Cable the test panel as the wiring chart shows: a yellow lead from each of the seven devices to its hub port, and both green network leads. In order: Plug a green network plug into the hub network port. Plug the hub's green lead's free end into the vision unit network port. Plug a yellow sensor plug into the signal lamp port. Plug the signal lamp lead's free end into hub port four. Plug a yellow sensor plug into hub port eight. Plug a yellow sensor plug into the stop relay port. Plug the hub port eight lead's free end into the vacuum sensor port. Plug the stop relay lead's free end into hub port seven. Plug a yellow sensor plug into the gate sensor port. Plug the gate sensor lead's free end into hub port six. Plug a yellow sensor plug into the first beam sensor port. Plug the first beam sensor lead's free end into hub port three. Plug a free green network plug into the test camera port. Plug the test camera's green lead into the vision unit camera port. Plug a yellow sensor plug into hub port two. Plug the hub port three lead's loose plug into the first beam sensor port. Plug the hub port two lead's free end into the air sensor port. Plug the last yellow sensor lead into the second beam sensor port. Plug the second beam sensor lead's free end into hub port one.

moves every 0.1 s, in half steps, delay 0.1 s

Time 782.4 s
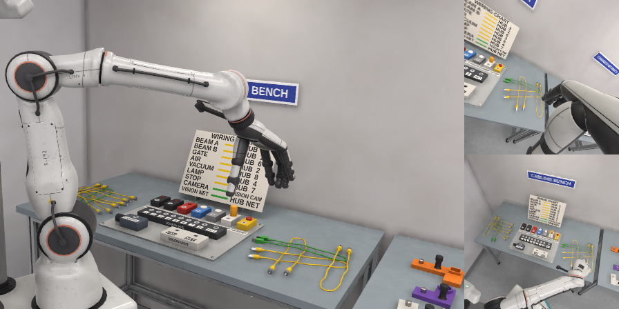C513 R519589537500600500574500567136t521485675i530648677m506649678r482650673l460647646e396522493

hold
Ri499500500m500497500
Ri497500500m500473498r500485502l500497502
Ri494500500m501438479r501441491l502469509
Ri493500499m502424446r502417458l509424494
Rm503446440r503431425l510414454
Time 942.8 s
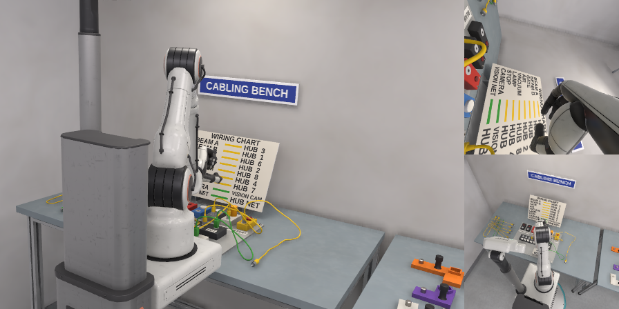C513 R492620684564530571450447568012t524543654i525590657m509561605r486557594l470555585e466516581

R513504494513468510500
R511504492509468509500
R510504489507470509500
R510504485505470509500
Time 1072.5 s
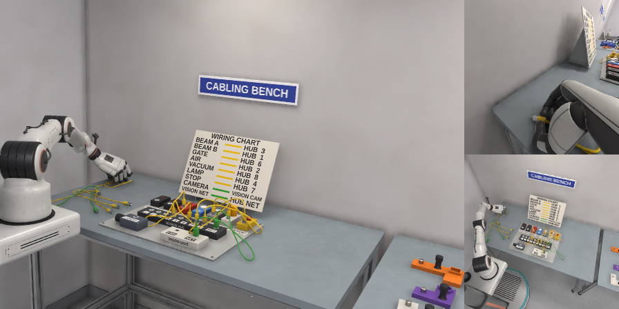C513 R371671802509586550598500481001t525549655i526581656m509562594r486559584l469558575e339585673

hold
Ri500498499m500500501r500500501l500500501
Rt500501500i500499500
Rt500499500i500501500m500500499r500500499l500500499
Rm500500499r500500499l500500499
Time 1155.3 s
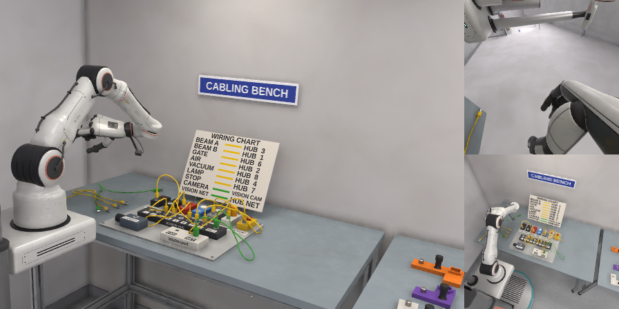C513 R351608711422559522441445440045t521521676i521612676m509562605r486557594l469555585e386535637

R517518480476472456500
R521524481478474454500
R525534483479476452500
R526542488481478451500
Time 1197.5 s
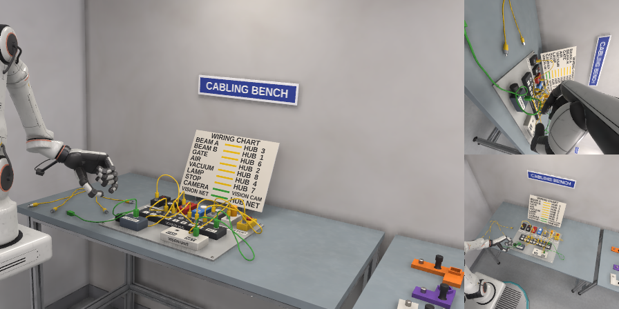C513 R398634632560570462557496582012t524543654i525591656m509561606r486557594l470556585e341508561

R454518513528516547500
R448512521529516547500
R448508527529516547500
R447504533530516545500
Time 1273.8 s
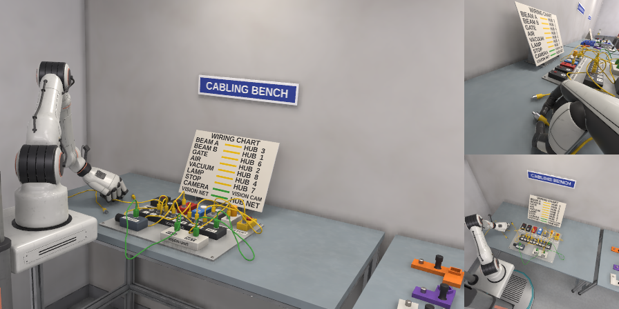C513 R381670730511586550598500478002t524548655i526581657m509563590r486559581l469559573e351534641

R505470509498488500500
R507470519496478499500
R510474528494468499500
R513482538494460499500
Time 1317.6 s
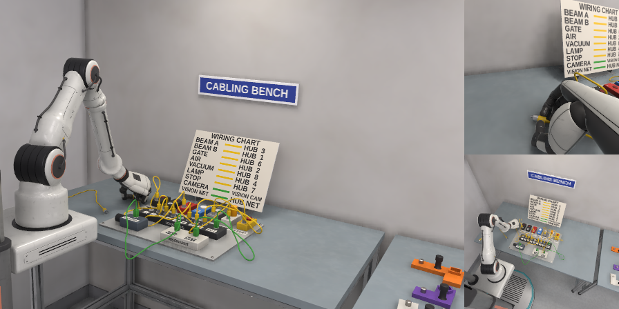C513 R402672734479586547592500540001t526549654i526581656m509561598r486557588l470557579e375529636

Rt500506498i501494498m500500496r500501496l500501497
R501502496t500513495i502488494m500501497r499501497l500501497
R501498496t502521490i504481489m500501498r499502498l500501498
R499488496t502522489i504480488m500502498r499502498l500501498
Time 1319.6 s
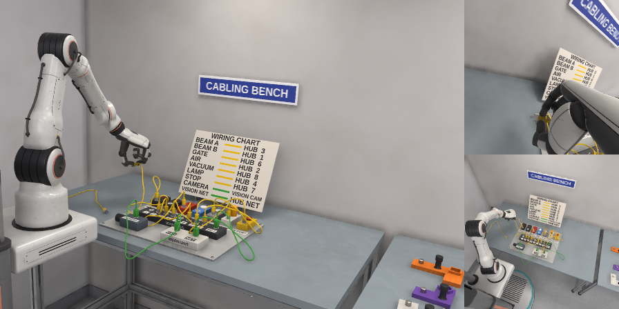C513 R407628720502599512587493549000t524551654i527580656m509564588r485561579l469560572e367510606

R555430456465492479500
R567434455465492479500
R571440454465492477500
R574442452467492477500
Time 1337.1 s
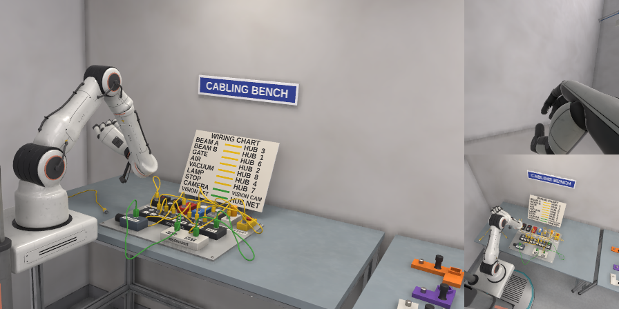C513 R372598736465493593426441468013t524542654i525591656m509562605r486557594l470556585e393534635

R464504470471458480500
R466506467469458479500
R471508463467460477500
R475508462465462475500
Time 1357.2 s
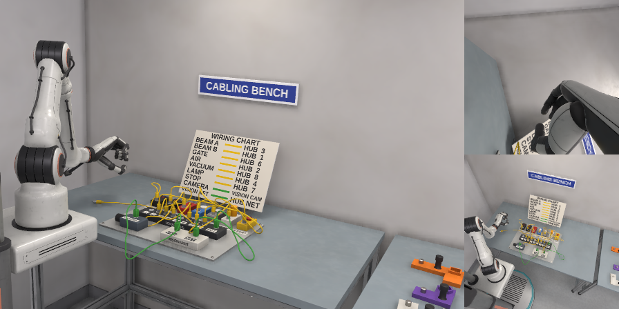C513 R397629721573554541497442582012t524543655i525590656m509562605r486557594l470555585e358517620

R494512489518478517500
R494512489515476518500
R494514489513474520500
R495514491511474524500
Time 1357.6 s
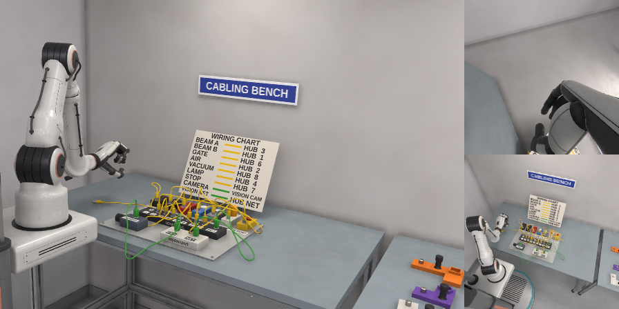C513 R394632720557557560491432573012t524543655i525590656m509562605r486557594l470555585e363518622

R495514491506474525500
R493514491504474525500
R493512491500474524500
R495512493498476524500
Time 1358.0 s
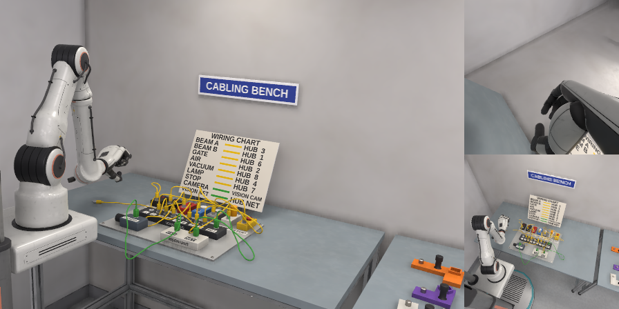C513 R391635719533562571491427568012t524543655i525590656m509562605r486557594l470555585e371519623

R495512493497478524500
R493512493492478525500
R493510493488480525500
R495508493486480524500
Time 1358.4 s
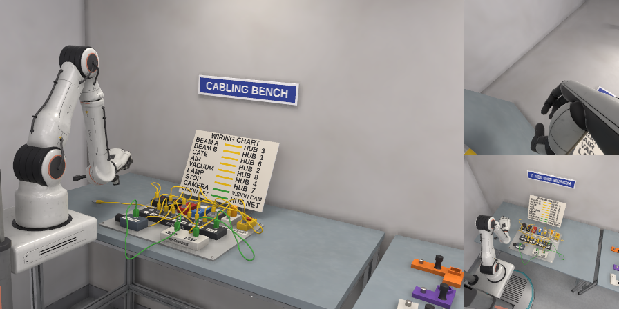C513 R388639718510569572492428569012t524543655i525590656m509562605r486557594l470555585e378519622

R493510493484482524500
R493512493482484524500
R493510493480484525500
R493510493476486525500
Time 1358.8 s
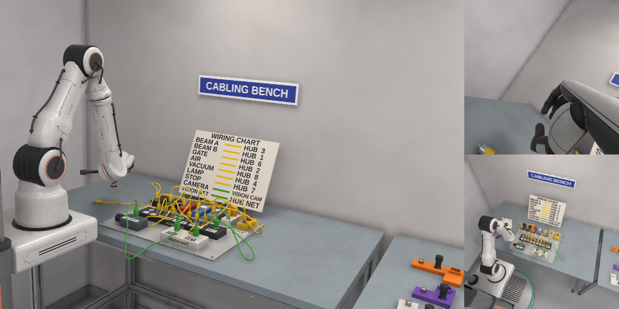C513 R385642717488577563495436577012t524543655i525590656m509562605r486557594l470555585e383518619

R493510493474488523500
R489510492472490522500
R491512493470492522500
R491512493469494518500
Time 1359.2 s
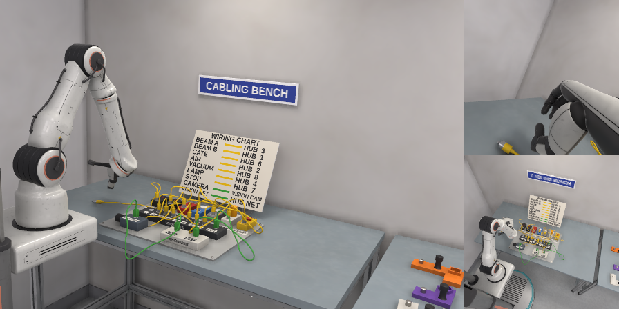C513 R381646715468583545498452588012t524543655i525590656m509562605r486557594l470555585e385518617

R491512493469496516500
R489508492469498516500
R491510493470498514500
R491510493472500510500
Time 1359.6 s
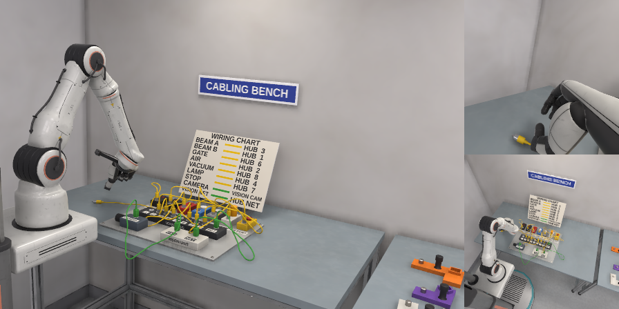C513 R379649712456586524501473596012t524543655i525590656m509562605r486557594l470555585e385518616

R491510493473502508500
R491512495475504506500
R493518495479504505500
R490528497485502504500
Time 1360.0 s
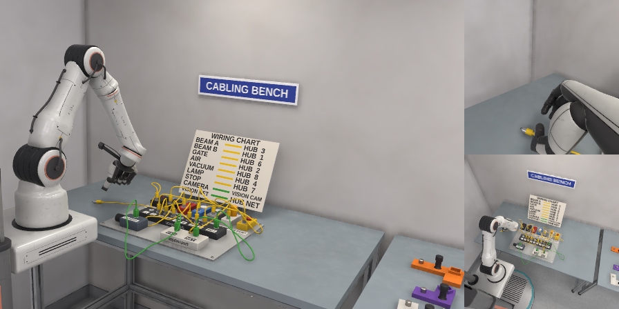C513 R377652710450586508504493600012t524543655i525590656m509562605r486557594l470555585e384518618

R490534497490502502500
R490536497
R492534497
R494526497
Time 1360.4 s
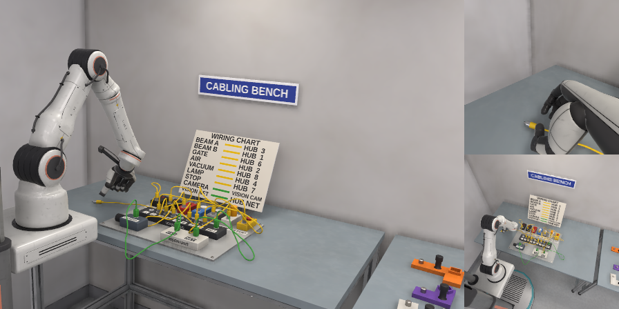C513 R374660710449586503505500600012t524543655i525590656m509562605r486557594l470555585e385521623

R496516497
R496506497
R498500498500500500500
hold
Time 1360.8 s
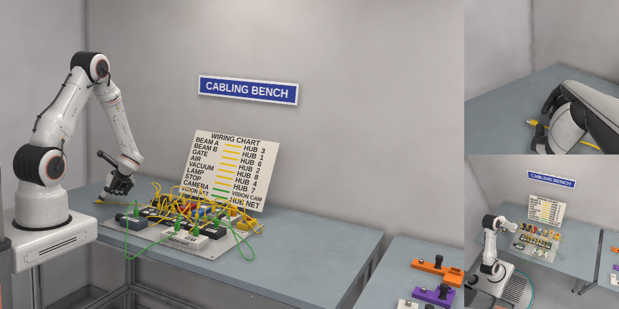C513 R374664710449586503505500600012t524543655i525590656m509562605r486557594l470555585e386523625

hold
R494504499
R486512498
R478520499
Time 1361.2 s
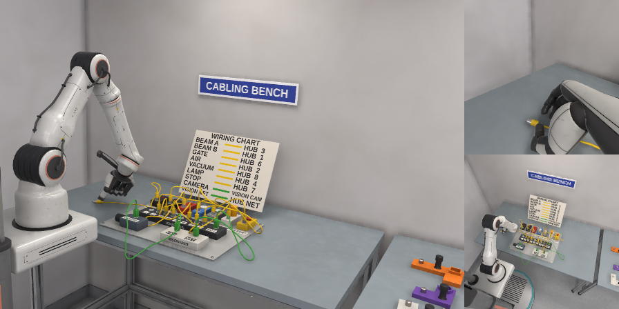C513 R373664710449586503505500600012t524543655i525590656m509562605r486557594l470555585e386524626

R476524498500502500500
R484524500
R492522499
R498514498
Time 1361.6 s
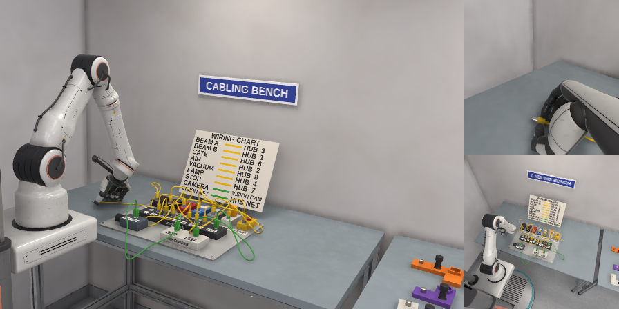C513 R369670710449586502505500600012t524543655i525590656m509562605r486557594l470555585e385526629

R500508498
hold
hold
R501500496
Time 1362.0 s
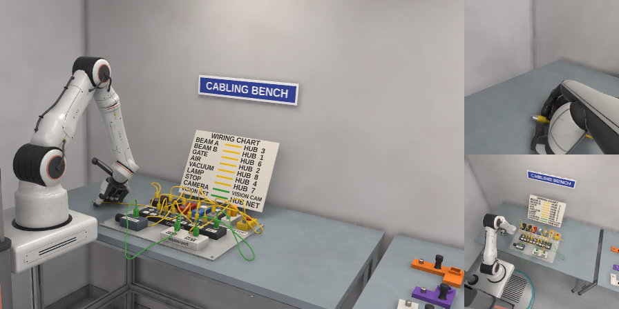C513 R368671711449586503505500600012t525543654i525590656m509562605r486557594l470555585e385528631

Rt499504500i500497500
Rt499505500i500495500
Rt500504500
R500500498t500503500i501495500
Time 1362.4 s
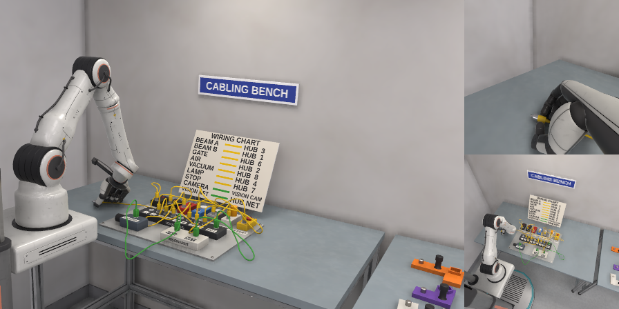C513 R369672710449586503505500600006t525547654i525587656m509562605r486557594l470555585e385528631

Ri501495500
Rt500502500
Rt499503500i500495500
Rt500500499i500498499r500500499
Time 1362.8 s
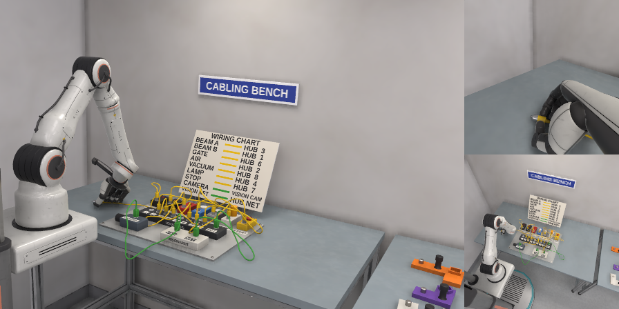C513 R369672710449586503506500600002t525549654i526583657m509562605r486557594l470555585e385528631

R500500498t500503499i501496498m500500497r500500497l500501498
Rt500506498i501494497m500499495r500500496l501500496
Rr500500496l501500496
Rm500500495r500500496l501501496
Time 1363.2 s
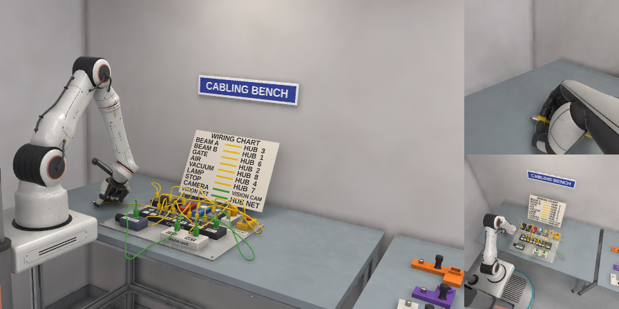C513 R369672710449586503506500600001t525549654i526581656m509562601r486557591l470556582e385528631

Rm500500495r500500496l501501496
Rr500501496
Rm500500496r500501496l500501497
R500498498t501509496i502491496m500500496r500501496l500501497
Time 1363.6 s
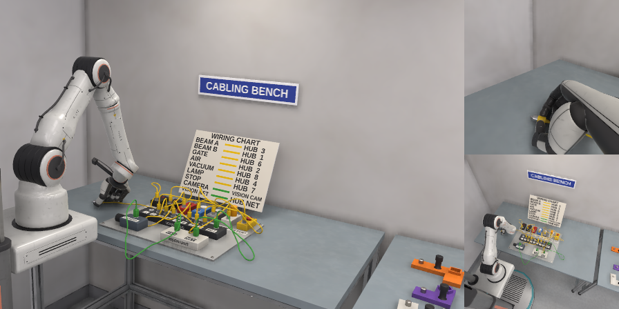C513 R369672710449586503506500600001t525549654i526581656m509562596r486557586l471557577e385528631

R500494498t501516493i503485492m500501497r499501497
R500486498t502522489i504480488m500501497r499502498l500501498
R501472494t502517492i503484491m500501497r499501497l500501498
R500458488t502513495i502487494m500501496r500501497l500501497
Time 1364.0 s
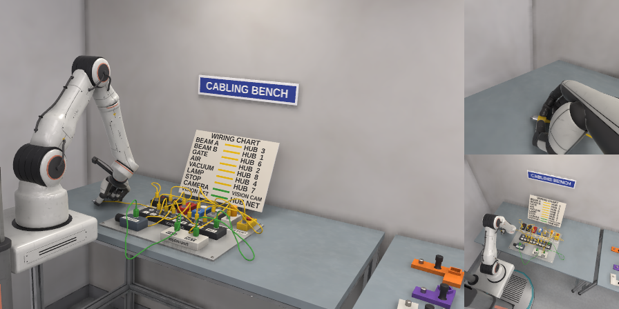C513 R369670710449586503506500600000t524551654i526580656m509563592r486559582l470558574e385527630

R501442482t501510496i501490495m500501497r500501497l500501498
R501438478t502513494i502487494r500502498
R501450482t502516493i503485492r499502499
R500468488t503518491i503483490m500500501
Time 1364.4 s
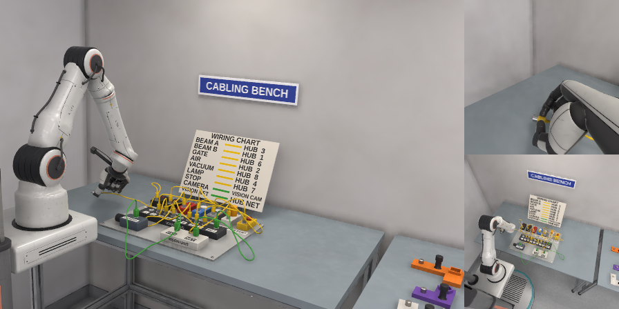C513 R369658707449586504506499600000t524550654i527580657m509564588r486560579l469560572e382520621

R501484494t503520490i503481489
Rt503521489i504480488
Rt503517492i503484491m500501499r500501499
Rt502513494i502488494m500501498r500502498l500501499
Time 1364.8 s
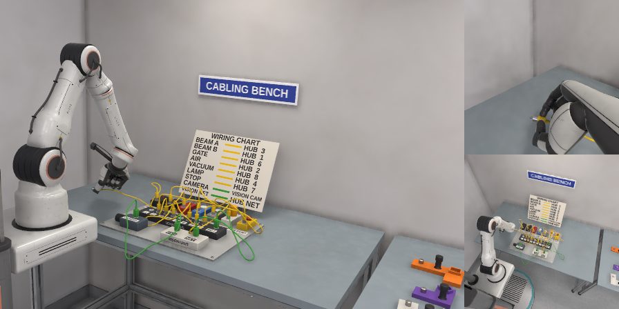C513 R369655706449586503506500600000t524550654i527580656m509564589r485561579l469560572e381517618

Rt502510495i502491495r500501499
R502498500m500499500 B498500500
R503498507r500500501l501499501 B496500500
R507498509 B494500500
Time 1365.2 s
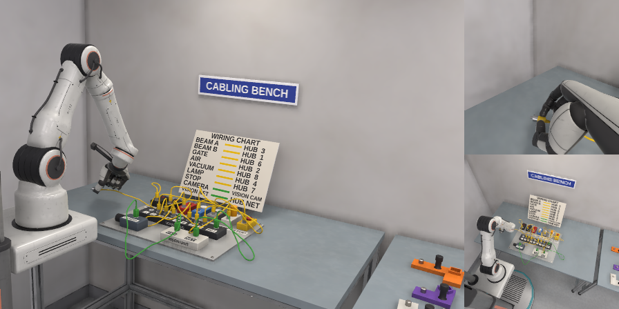C513 R369656706449586503506500600001t524550654i526580656m509564588r486562578l468561571e381517618

R510498514 B491500500
R512498516 B489500500
R512496518 B487500500
R515498522 B486500500
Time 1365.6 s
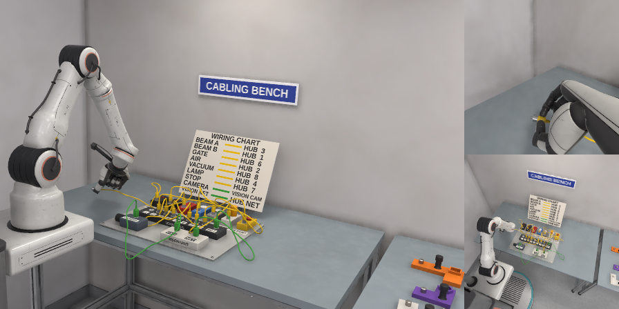C513 R369655706449586503505500600000t525550654i526580656m509564588r486562579l469560572e380519616

R517498525 B485500500
R517498525 B485500500
R517498525 B485500500
R517498525 B485500500
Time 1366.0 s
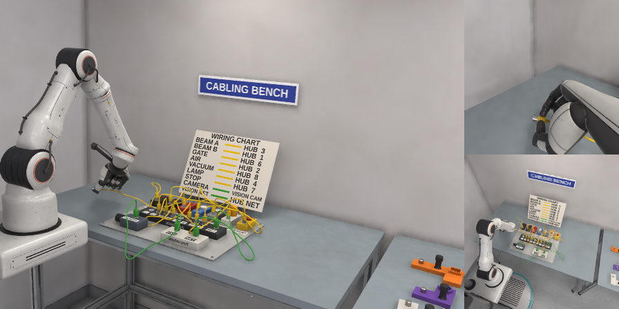C513 R369656706448586502505500600000t525550654i526580656m509564588r486562579l469560572e378521614

R515498522 B486500500
R513498520 B487500500
R512496518 B488500500
R510498516 B490500500
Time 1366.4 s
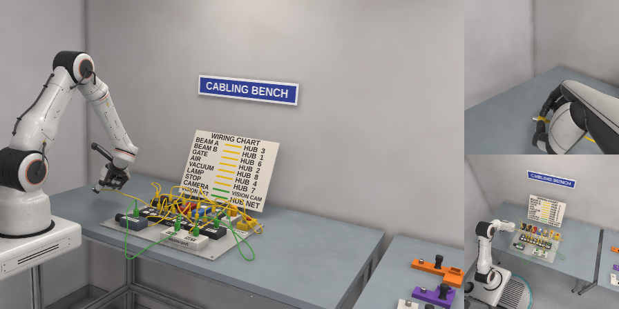C513 R369656706448586503505500600000t525550654i526580656m509564588r486562579l469560572e377523612

R508498511 B492500500
R507498507 B494501500
R504496503
hold
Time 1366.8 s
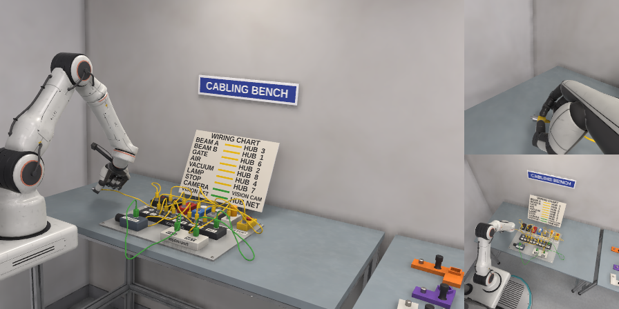C513 R369656706449586503506500600000t525550654i526580656m509564588r486562579l469560572e376525610

hold
hold
hold
R503494494504500499500
R509488493507498497500
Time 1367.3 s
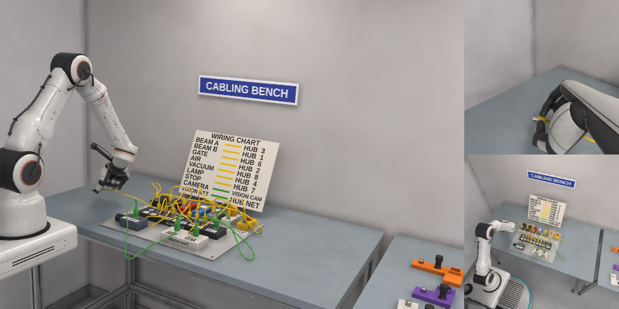C513 R369656706449586503506500600000t525550654i526580656m509564588r486562579l469560572e376525610

R516480490511498494500
R522474489516496490500
R527470482518496487500t503512495i502489495m500500501
R533466481523496483500t502511495i501490495
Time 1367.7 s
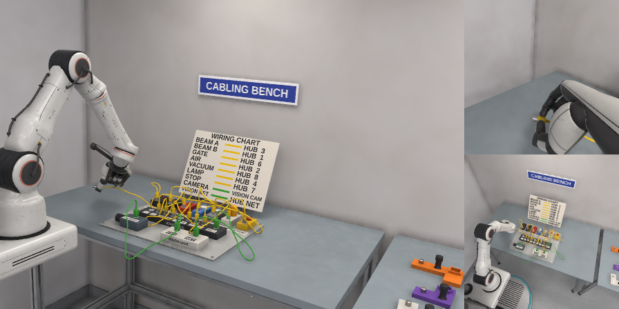C513 R372652705453588509504492600000t525550654i526580656m509564588r486562579l469560572e376522606

R533468479523496481500t503513494i502488494
R535472479523496481500t503515493i503486492
R533478481521498481500t503518492i503484491
R533480481519500479500t503520490i503482489
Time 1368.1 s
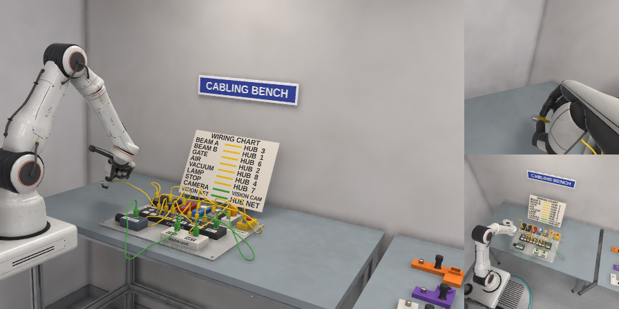C513 R380646702465591523498475597000t525550654i527580657m509564589r486562579l469560572e375518599

R531482480518500476500t503522489i504480488
R533484479518502474500t503521489
R533488479516502474500
R531488480514504474500t503523488i504479487
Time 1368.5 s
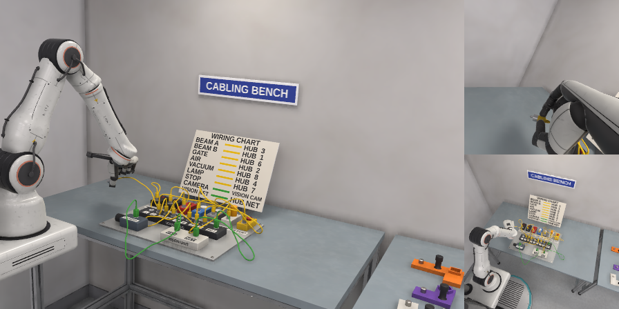C513 R389642699482591537493462592000t525551654i526580656m509564589r486562579l469560572e374514593

R533486481512504473500
R533488479510504471500t503520489i504481489
R533488481508506471500t503520490
R531488480507508469500t503520489
